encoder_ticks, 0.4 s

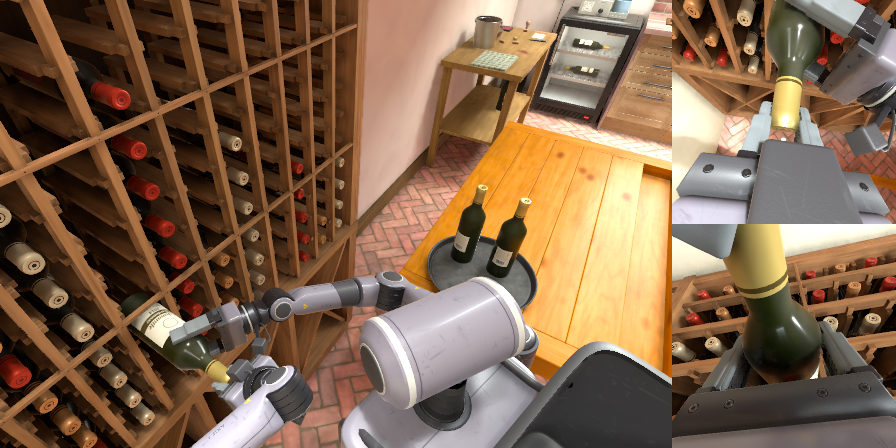R joints 83 -11 -71 66 -80 17 -114, 461 295 1076, 15 99 0, 0 0 100, 78. L joints 133 58 -83 142 89 -106 94, 347 257 1067, 73 22 -65, 29 -96 -1, 31. Torso joints 252. Camera -59 330 1781, 58 -48 -66, -64 -77 0
2993,1920,1240,2803,1136,2241,751,78,3564,2712,1098,3664,3059,839,3116,31,252

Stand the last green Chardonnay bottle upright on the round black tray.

2990,1922,1240,2806,1137,2241,747,61,3569,2710,1102,3661,3058,836,3114,42,252
